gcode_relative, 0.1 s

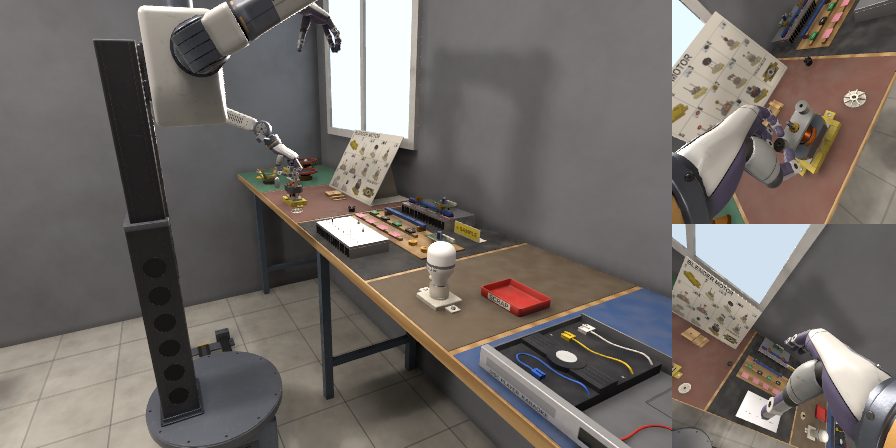R 449 47 1373, 0 0 -100, 100 0 0, 96, tips 15 -12 123, 21 106 124, 4 106 125, -13 107 122, -28 104 102. L 429 372 909, 0 0 -100, -85 53 0, 11, tips 23 -30 106, 19 -68 108, 7 -45 63, -10 -43 56, -22 -41 51. Camera -48 -1210 1237, 38 87 -31, 91 -40 -3

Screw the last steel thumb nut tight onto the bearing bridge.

T2 G91 G1 X0.1 Y0.2 Z-0.3 A0.0 B0.0 C4.2 S13.6
T2 M100 (thumb) -1.1 0.3 -0.7
T2 M100 (middle) 0.0 0.0 1.2
T2 M100 (little) -0.1 1.0 0.2
